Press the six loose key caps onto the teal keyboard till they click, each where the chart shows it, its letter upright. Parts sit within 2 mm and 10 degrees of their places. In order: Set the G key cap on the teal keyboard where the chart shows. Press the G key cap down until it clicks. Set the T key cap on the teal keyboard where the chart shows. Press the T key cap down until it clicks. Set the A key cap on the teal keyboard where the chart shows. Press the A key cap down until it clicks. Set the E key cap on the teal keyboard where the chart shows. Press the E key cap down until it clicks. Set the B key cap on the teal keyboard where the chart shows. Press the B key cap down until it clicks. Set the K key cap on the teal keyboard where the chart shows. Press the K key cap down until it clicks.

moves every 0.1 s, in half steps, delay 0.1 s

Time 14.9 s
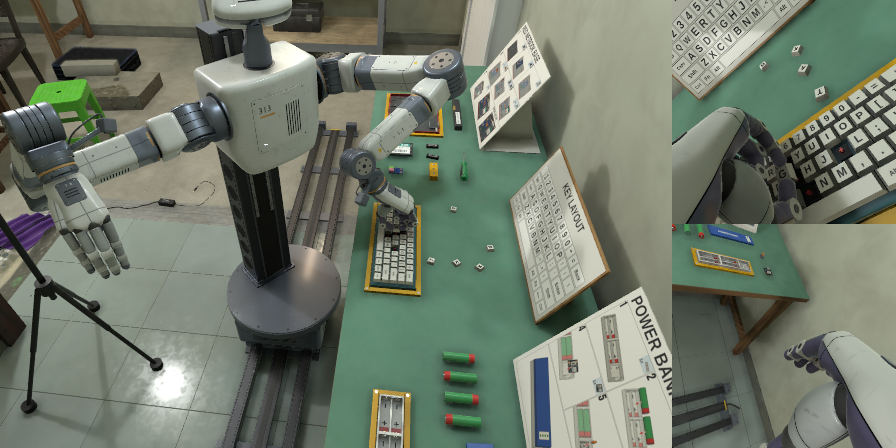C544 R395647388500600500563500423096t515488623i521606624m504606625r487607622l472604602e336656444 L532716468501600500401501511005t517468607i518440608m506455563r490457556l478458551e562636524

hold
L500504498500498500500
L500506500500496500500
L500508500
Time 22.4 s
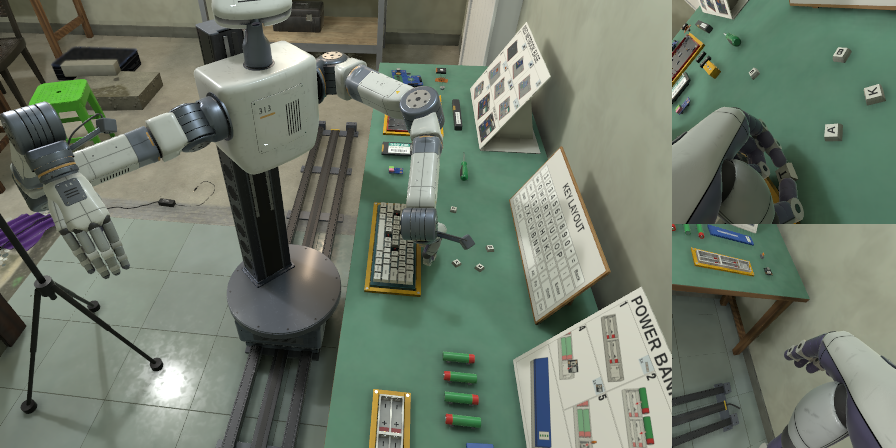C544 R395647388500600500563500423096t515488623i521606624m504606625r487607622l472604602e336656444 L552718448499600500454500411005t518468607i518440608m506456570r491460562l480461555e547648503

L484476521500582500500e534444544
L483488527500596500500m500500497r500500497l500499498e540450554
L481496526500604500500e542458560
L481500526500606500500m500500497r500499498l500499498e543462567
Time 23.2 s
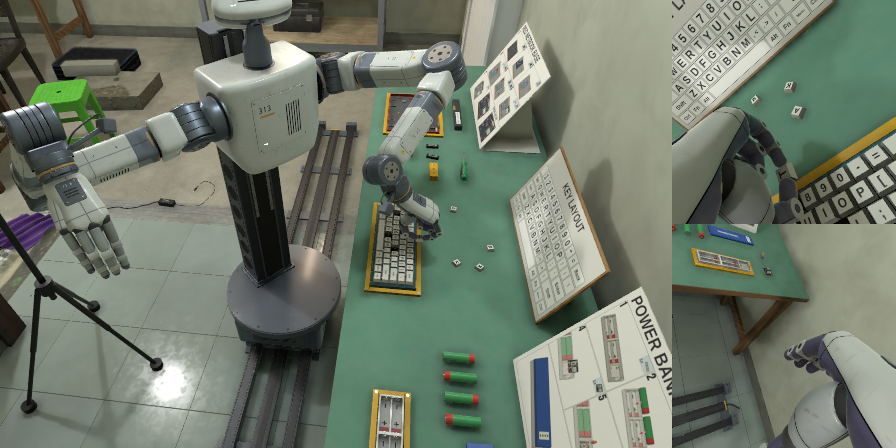C544 R395647388500600500563500423096t515488623i521606624m504606625r487607622l472604602e336656444 L545713457500600500403500524005t518468607i518440608m506456564r490460557l479460551e562631527

L480500528500606500500e540498601
L481500526500606500500r499498499l500499500e534502600
L481500526500604502500
L483500525500596502500e522514584
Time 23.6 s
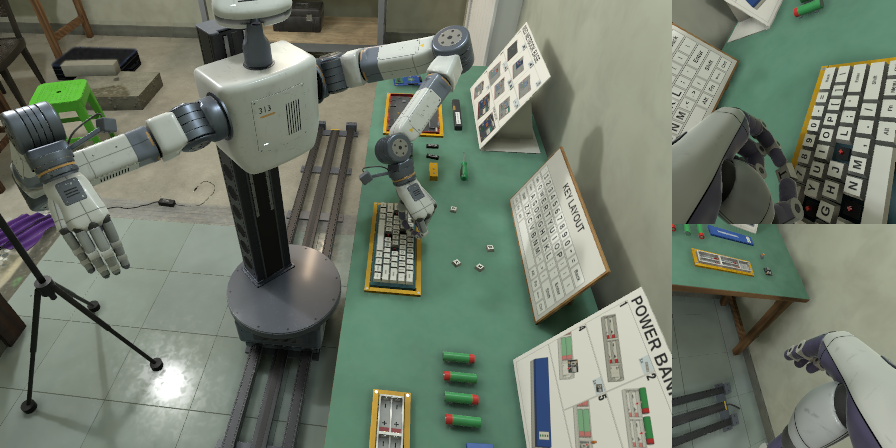C544 R395647388500600500563500423096t515488623i521606624m504606625r487607622l472604602e336656444 L541713463501600501447500585005t518468607i518440608m506455563r490459556l478459551e570629547

L489502520500582502500e514514559
L493514513500558502500e510518534
L497522505500536502500e510524519
L500518502500518502500
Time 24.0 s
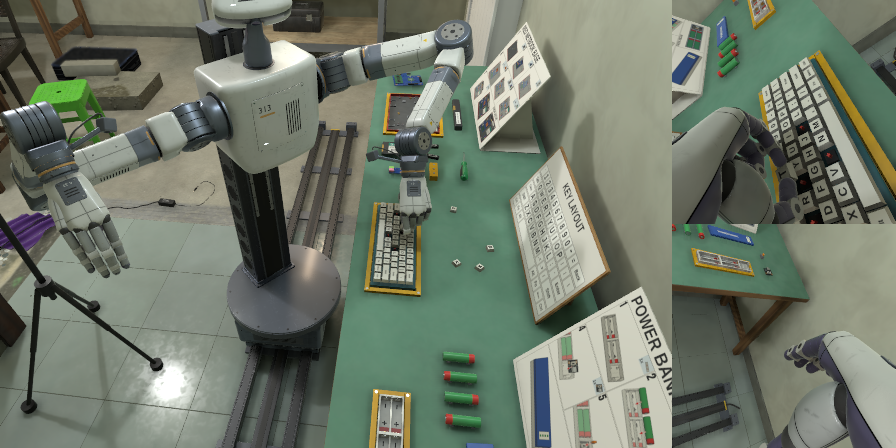C544 R395647388500600500563500423096t515488623i521606624m504606625r487607622l472604602e336656444 L537714467501600500504500600005t518468607i518440609m506455563r490457556l478458551e573632559

hold
hold
hold
L498502501500502500500e502510500
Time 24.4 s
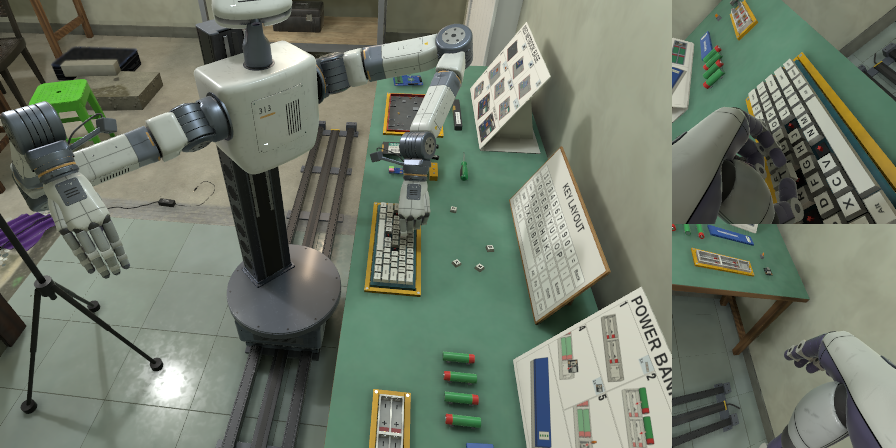C544 R395647388500600500563500423096t515488623i521606624m504606625r487607622l472604602e336656444 L537716468500600500512500599005t518468607i518440609m506455563r490457556l478458551e573634560

L497502503500504500500e503512505
L499504504e504514507
L500504502e504516507
L500506500e502514500
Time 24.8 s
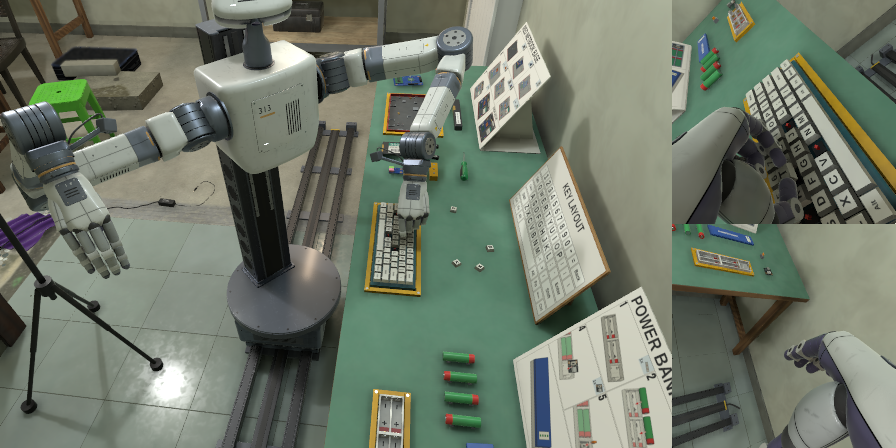C544 R395647388500600500563500423096t515488623i521606624m504606625r487607622l472604602e336656444 L537716468500600500514500599005t518468607i518440609m506455563r490457556l478458551e574636561

L500508500
L500508500
L500508500t499497498i501505497
Lt500499499i500502499
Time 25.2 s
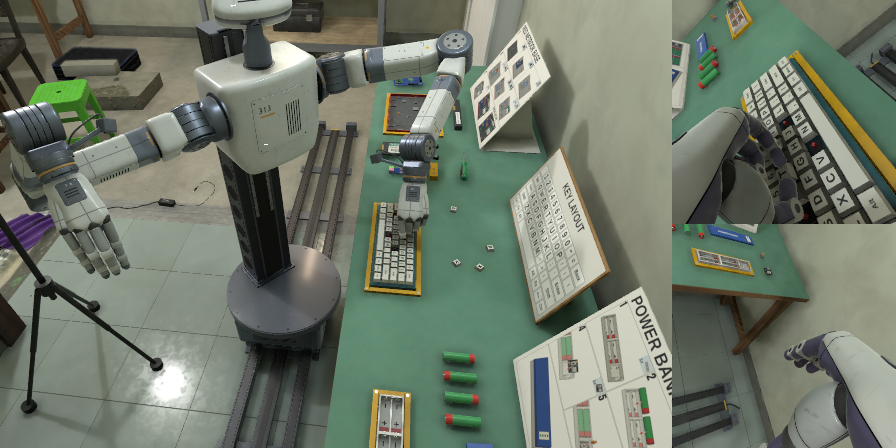C544 R395647388500600500563500423096t515488623i521606624m504606625r487607622l472604602e336656444 L537718468500600500513500599005t518468607i518440609m506455563r490457556l478458551e574639561

L500502500t500501500i500499500
Lt500503501i499497500
Li500497500
Lt500501500i500498500
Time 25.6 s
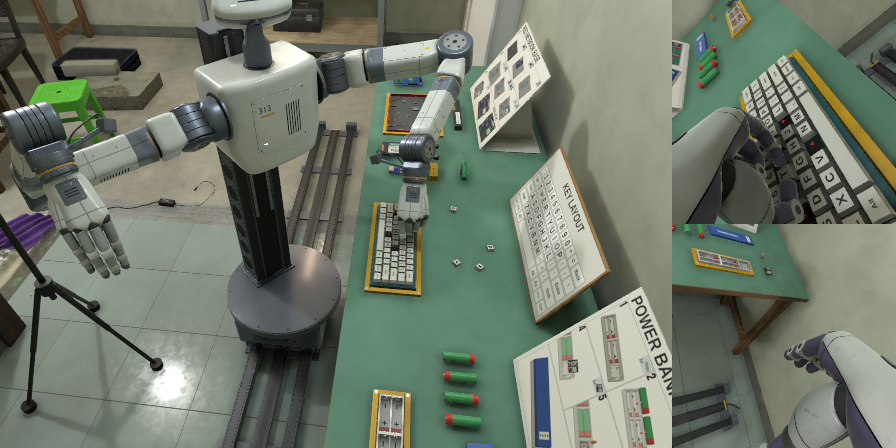C544 R395647388500600500563500423096t515488623i521606624m504606625r487607622l472604602e336656444 L537718468500600500513500599008t518470607i518439608m506455563r490457556l478458551e574639561

hold
Lt500499499
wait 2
L500498498t499498499i500502499m500501511r500502510l501503509
L502496499t500492497i501507496m500501509r500502508l501503507
Lt501486494i502513493m500501505r500501504l501501504
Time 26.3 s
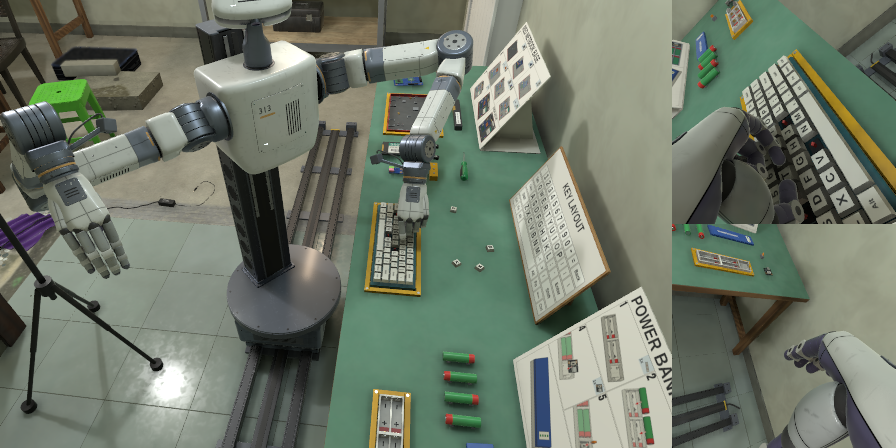C544 R395647388500600500563500423096t515488623i521606624m504606625r487607622l472604602e336656444 L537718468500600500513500599006t518469606i518438608m506456568r490459561l479460555e574639561

Lt502481490i503517490m500500497r500500497l500499498
Lt500501502i500501503m500500503r500500503l500500502
Lt499504504i499500505
Lt499503503i499500504
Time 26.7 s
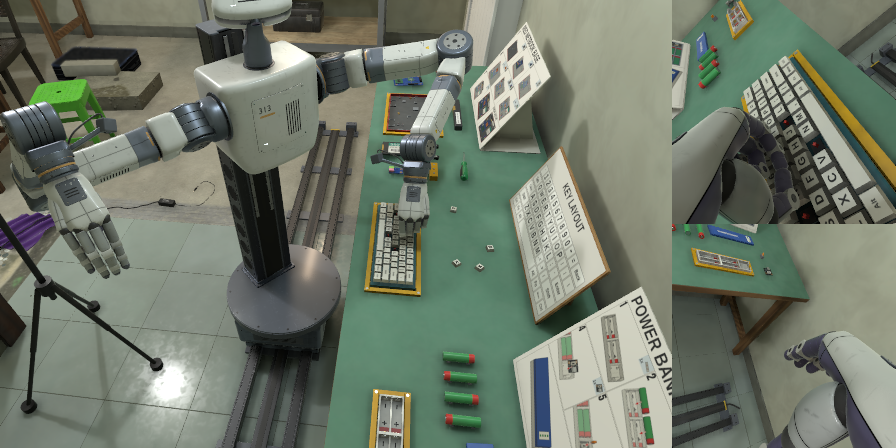C544 R395647388500600500563500423096t515488623i521606624m504606625r487607622l472604602e336656444 L537718468500600500513500599000t518460604i520447605m506457571r490460563l479460557e574639561

Lt499499501i500502501
Lt499496500
Lt500495500i500502500
L500502500t500498500i500501500
L500506500t501497498i501504498m500500497r500500497l501500497
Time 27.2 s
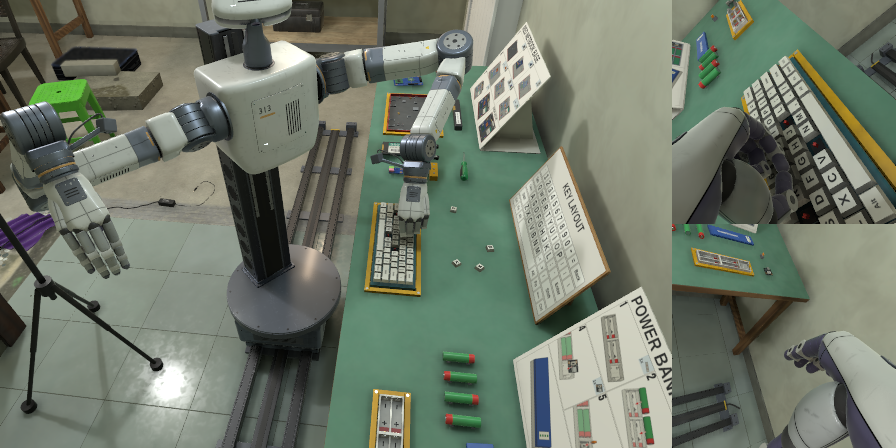C544 R395647388500600500563500423096t515488623i521606624m504606625r487607622l472604602e336656444 L537718468500600500513500599000t517460606i519448608m506457574r490459566l478461559e574639561

L500510500t501499499i501504498
L500514500502500500500m500500497r500500497
L500514502t501491495i501509495m500500497r500500497l500499498
L500516502t503484490i503515490m500500497
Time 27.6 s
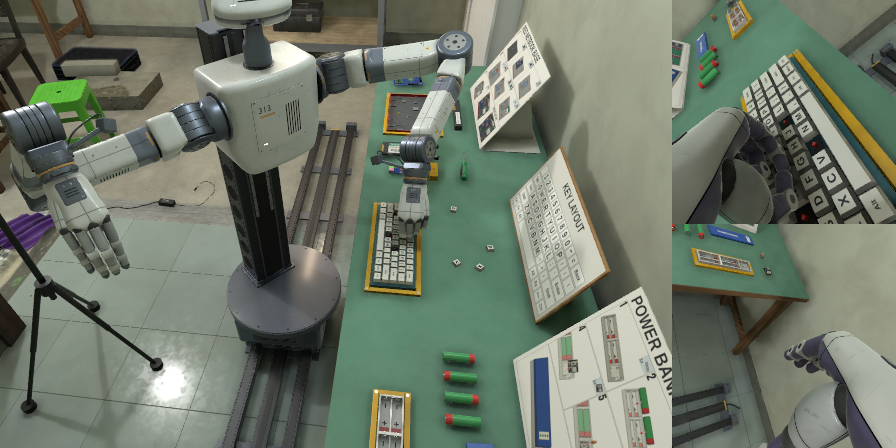C544 R395647388500600500563500423096t515488623i521606624m504606625r487607622l472604602e336656444 L537719468500600500514500599000t517460606i520449607m506457571r490459563l479461557e574639561

Lt503480487i503518487m500500497r500500497l500500498
Lm500500497r500500497l500499498
Lm500500497l500499498
Lm500500497r500499497l500499498
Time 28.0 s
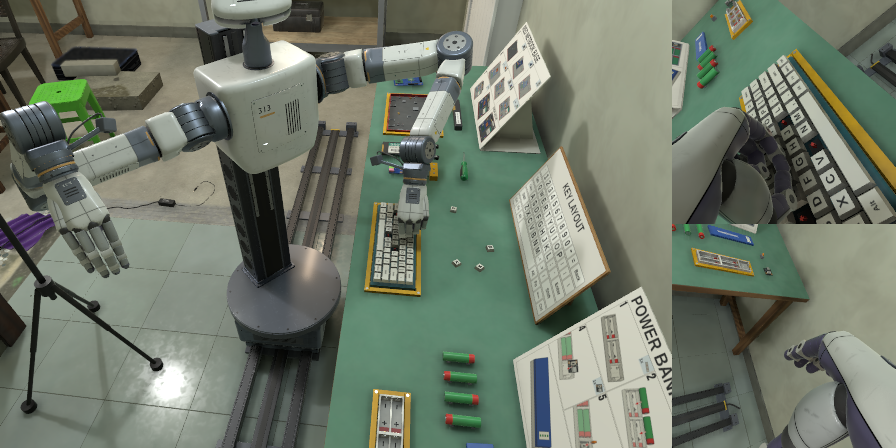C544 R395647389500600500563500423096t515488623i521606624m504606625r487607622l472604602e336656444 L537719468500600500514500599000t517459605i520450607m506456568r490460560l479460554e574639561

L501510502t503481488i503517488
L500494502t503488493i502509493m500500501r500500501l501501500
L502476499t501503499i499495499m500500506l500500502
L514466487500492500500t501512500i498484501r500501507l501502506
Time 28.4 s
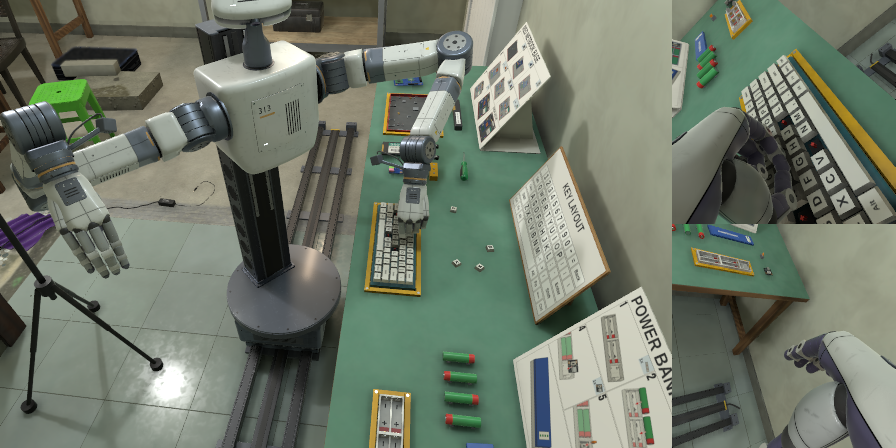C544 R395647388500600500563500423096t515488623i521606624m504606625r487607622l472604602e336657444 L537719468500600500513500599000t517459606i520450607m506456565r490459558l478459553e574639561

L528470478500482500500t500514502i498484501l500501505
L553484462500468500500t499512503m500500502l500500503e496490483
L576496447500456500500t499506501m500500504r500500502l500500502e496498468
L588506440500448500500r500500502e496504460
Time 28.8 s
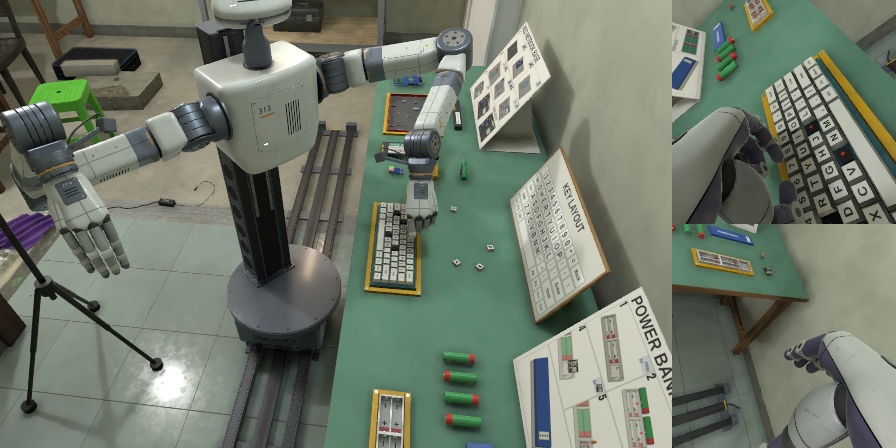C544 R395647388500600500563500423096t515488623i521606624m504606625r487607622l472604602e336656444 L543713463499600500501500600011t517472607i518434607m506457571r490460564l478461558e574637560

L591512437500446500500t500501499e494508451
L583526443500450498500
L571536450500456498500
L551540463499468498500
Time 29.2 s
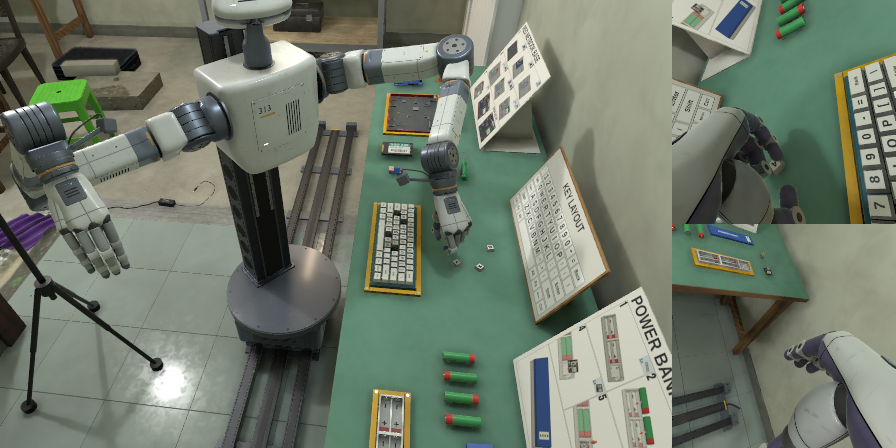C544 R395647388500600500563500423096t515488623i521606624m504606625r487607622l472604602e336656444 L561716451499600501465499594014t517474606i517433607m506457574r490460566l479461559e573638550

L533534477499480498500
L515520491
L505506497
hold
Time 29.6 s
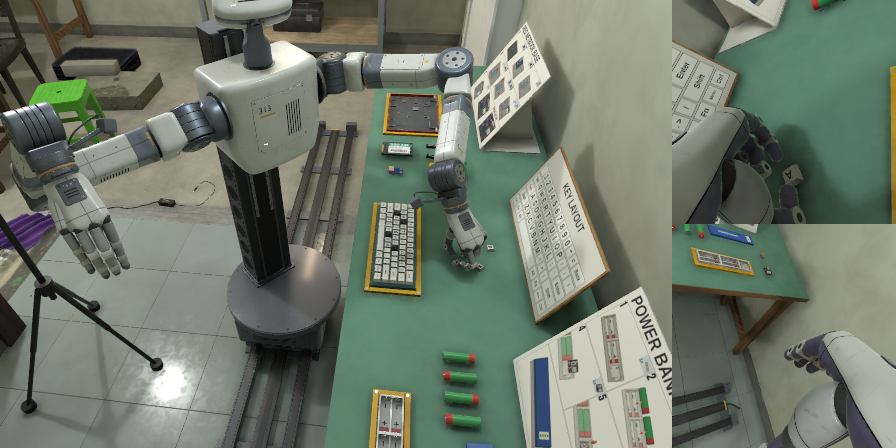C544 R395647388500600500563500423096t515488623i521606624m504606625r487607622l472604602e336656444 L569722446500600501450499587014t517474606i517433607m506457574r490460566l479461559e572643543

hold
L498508500
L498514500
L500514500
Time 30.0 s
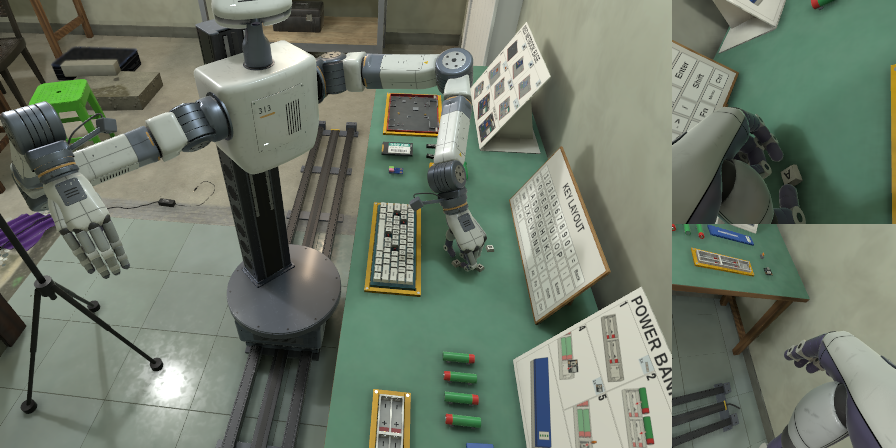C544 R395647388500600500563500423096t515488623i521606624m504606625r487607622l472604602e336656444 L569723446500600500450500587014t517474606i517433607m506457574r490460566l479461559e572643543

L500510500t500495500i500505500
hold
L500504500
Li501505500
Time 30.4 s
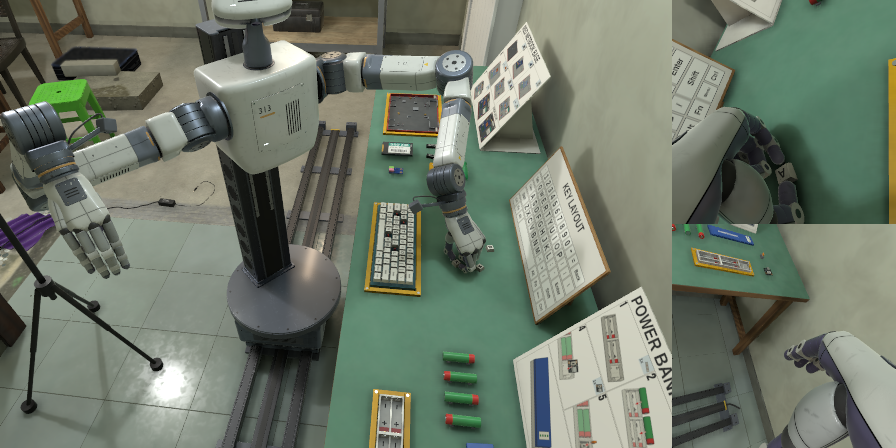C544 R395647388500600500563500423096t515488623i521606624m504606625r487607622l472604602e336656444 L569725446500600500450500587008t517470606i518437608m506457574r490460566l479461559e572645543

Lt501499500i501505500
Lt501498500i501505500
Lt501499500i500501500
Lt500499499i500502499m500500499r500500499
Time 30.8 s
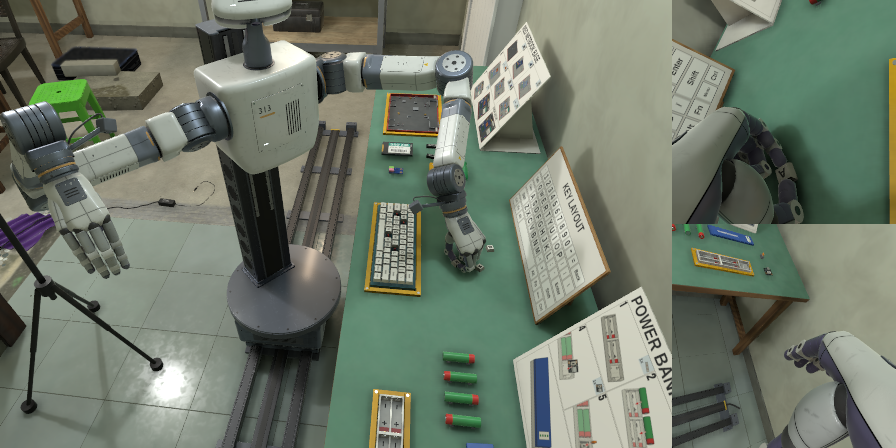C544 R395647388500600500563500423096t515488623i521606624m504606625r487607622l472604602e336656444 L569725446500600500450500587005t518469607i519441608m506457574r490460566l479461559e572645543

Lt500496497i500504497m500500497r500500497l500500498
L500498500t500495497i501506496l501500497
L500482500m500500497r500500497e499484504
L500462502500502500500t500494498i501508497m500500497r500500497l501499497e499474506
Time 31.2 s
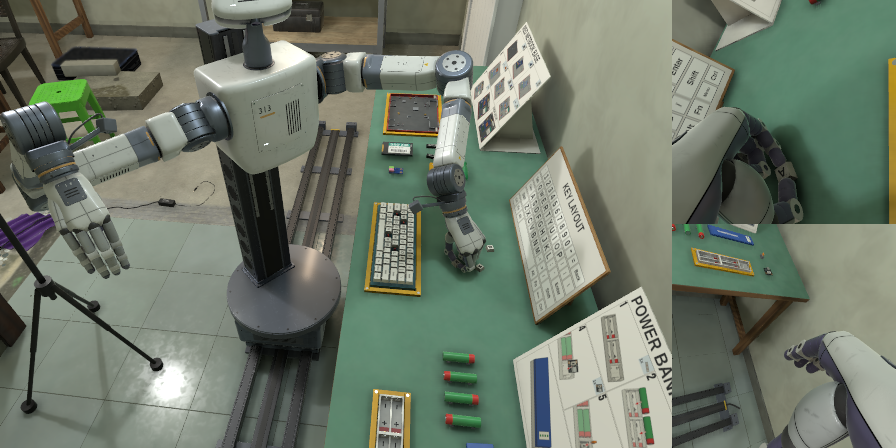C544 R395647388500600500563500423096t515488623i521606624m504606625r487607622l472604602e336656444 L569725446500600500450500587005t518468606i518440608m507456572r490460564l479461557e572645543

L491452510500514500500t500494497m500500497r500500497e502470523
L482452520500530500500m500500497r500500497l500500498e507474539
L471462534500552500500m500500497r500500497l500500498e510484550
L462472544500570502500e511490561
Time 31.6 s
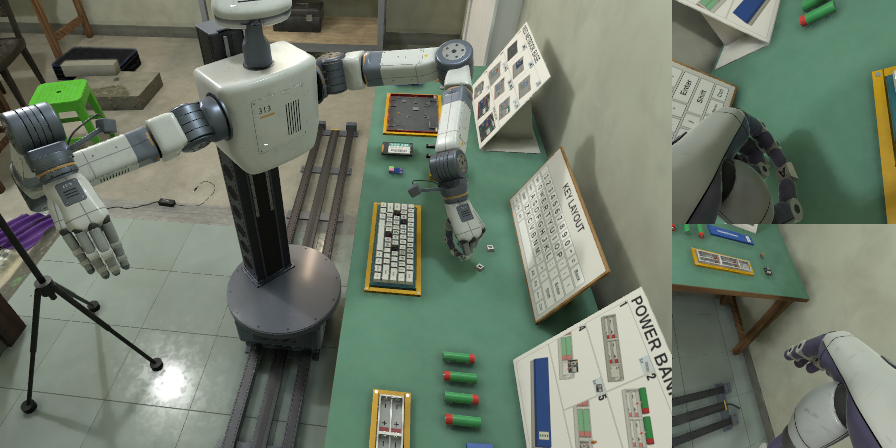C544 R395647388500600500563500423096t515488623i521606624m504606625r487607622l472604602e336656444 L567715449500600500463500593005t518468607i518440609m507456568r490460560l479460554e572639547

L458486549500578502500m500500497r500499497l500499498
L458494549500578502500
L456500551500580502500i502508496m500500497l500499498e514564549
L453502554500586500500e512574542
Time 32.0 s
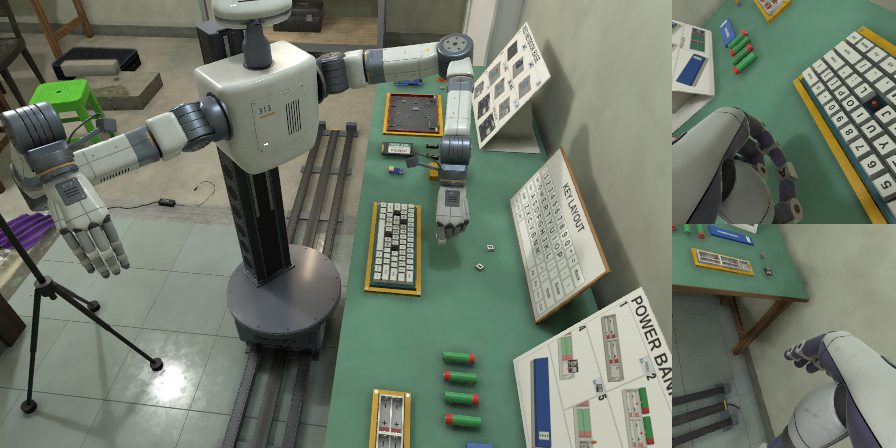C544 R395647388500600500563500423096t515488623i521606624m504606625r487607622l472604602e336656444 L558713459500600500517500598005t518468607i518440609m507456565r490459557l479459552e574640559

L452504560500592500500m500499498r500499499l500499499
L449502561501596502500
L445500562501598502500
L445500562501598502500r499498499e499518479
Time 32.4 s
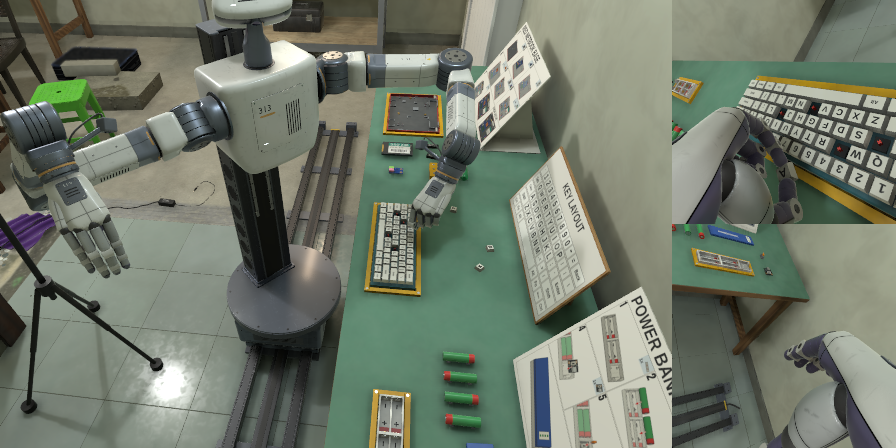C544 R395647388500600500563500423096t515488623i521606624m504606625r487607622l472604602e336656444 L547713471501600500574500567005t518468607i519440609m507455563r490458556l478458551e576652565

L447502561502596500500e498508468
L453502554502588500500e497506464
L461506546502572500500e497504470
L471514534504552501500e498508477
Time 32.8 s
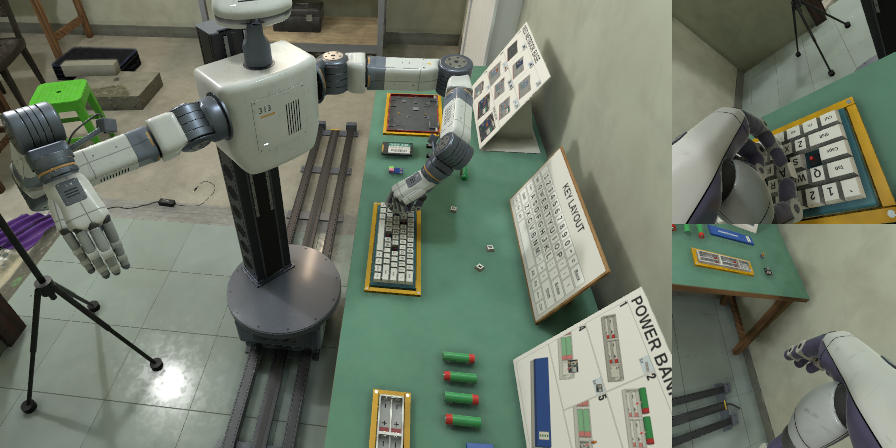C544 R395647388500600500563500423096t515488623i521606624m504606625r487607622l472604602e336656444 L537713482500600499600500508005t518468607i519440609m507455563r490457556l478458551e576655561

L482522520504532501500
L492516508502514500500
L500506502
hold
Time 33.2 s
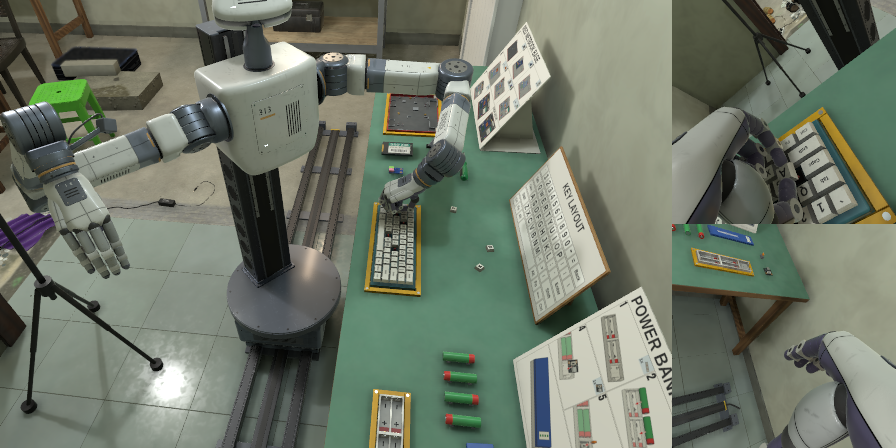C544 R395647388500600500563500423096t515488623i521606624m504606625r487607622l472604602e336657444 L534716486500600500599500488005t518468607i519440609m507455563r490457556l478458551e575656557

hold
L500502500
L498506501502498500500
L498508501
L500510500
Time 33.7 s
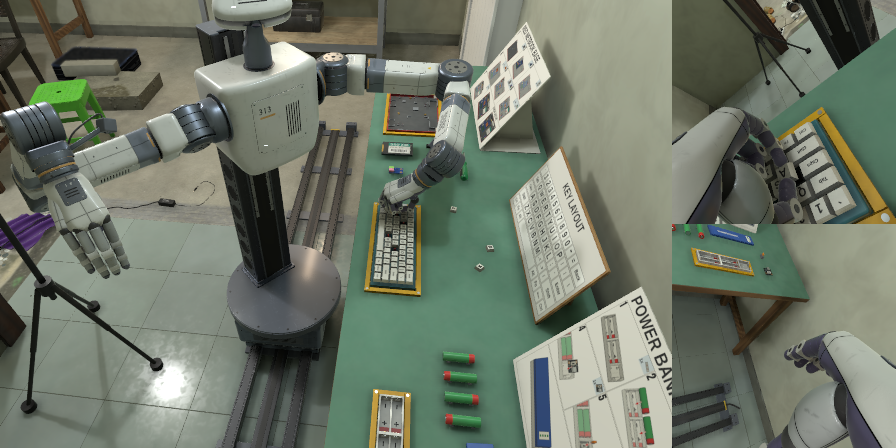C544 R395647388500600500563500423096t515488623i521606624m504606625r487607622l472604602e336657444 L533717486500600501599500489005t518468607i519440609m507455563r490457556l478458551e575657557

L500508500
L500508500t500496498i501506497
Lt500499499i500502499
L500502500t500501500i500499500
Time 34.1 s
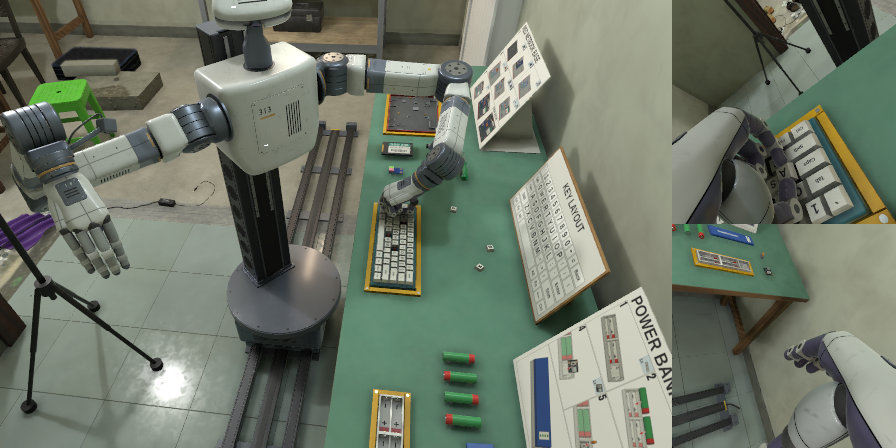C544 R395647388500600500563500423096t515488623i521606624m504606625r487607622l472604602e336657444 L533718486500600501599500489005t518468607i519440609m507455563r490457556l478458551e575657557

Lt500503501i500497500
Li500497500
Lt500502500
hold
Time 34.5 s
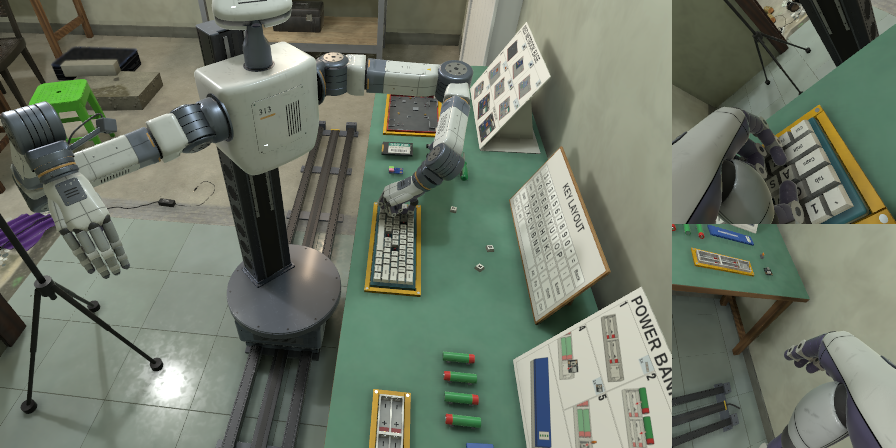C544 R395647388500600500563500423096t515488623i521606624m504606625r487607622l472604602e336657444 L533718486500600501599500489008t518470607i519438608m507455563r490457556l478458551e575658557

hold
Lt500499500
Li499499501
hold
Lt500495499i499503499m500501512r500503510l501503509
L500498498t500494497i500505497m500501511l501503508
L500496498498500500500t501489495i502511495m500500506r500501505l501501504
L500494500t502486492i503514492m500500497r500499498l500499498
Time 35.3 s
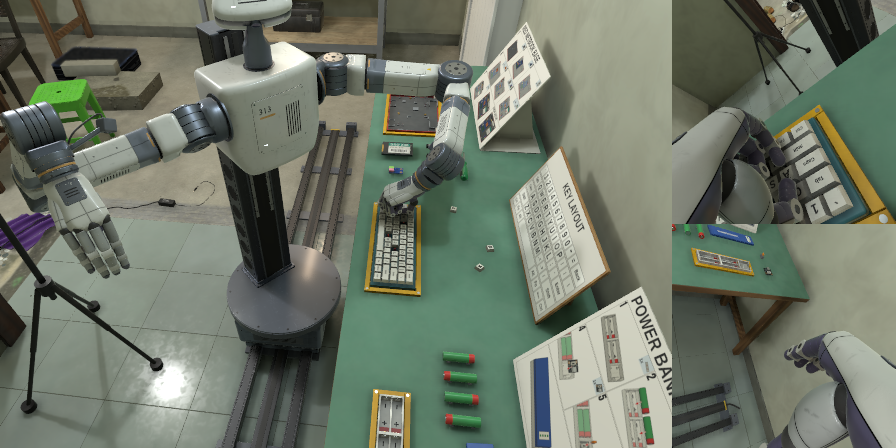C544 R395647388500600500563500423096t515488623i521606624m504606625r487607622l472604602e336657444 L533718486500600501599500489003t518467606i518440607m507457571r490460563l479461557e575657557

Lt500500502i500502502m499500502r500500502l500500501
L500500500t499503504i499500504l500501503
Lt499502503i499500504
Lt499499501i500503501
